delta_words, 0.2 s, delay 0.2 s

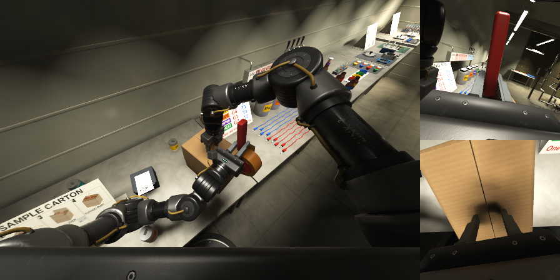R 12 556 420, 0 100 0, 67 0 74, 49. L 125 408 331, 65 -21 73, 72 -11 -68, 23. Base. Head 0 50. Camera 786, 0 77 64, 100 0 0

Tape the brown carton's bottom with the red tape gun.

R down 7 tipaway 0 close 1 L left 3 up 23 away 5 tipaway 1 tipleft 1 close 23 B500500500 E499500
